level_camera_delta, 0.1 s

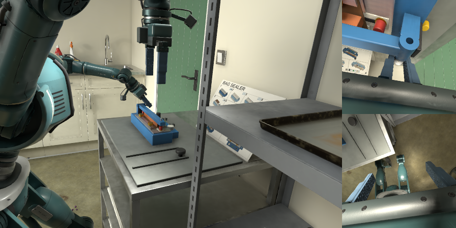R -36 98 611, 0 100 0, 31 0 -95, 110. L -103 366 1253, 58 77 27, -44 1 90, 20. Base. Camera 481, 2 31 95, 100 -5 0

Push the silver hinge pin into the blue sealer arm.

R500500500 L496500497500500500515 B500500500
